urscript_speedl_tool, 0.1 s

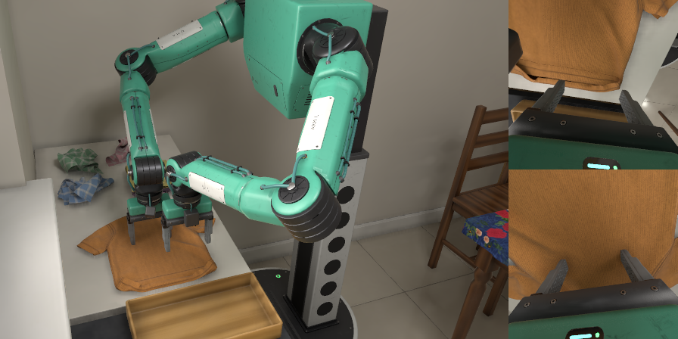R -231 839 1094, 0 100 1, -92 0 -39, 89. L -116 762 979, 1 100 0, 92 -1 39, 92. Base. Camera 1633, 3 49 87, 100 -7 0

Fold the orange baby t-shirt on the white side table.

speedl(in_tool([0.000, 0.000, 0.000, 0.00, 0.00, 0.00]), a=5) # right
rq_move(48) # right
speedl(in_tool([0.053, -0.006, 0.138, -0.01, 0.00, 0.05]), a=5) # left
rq_move(27) # left
set_base([0.000, 0.000, 0.00])
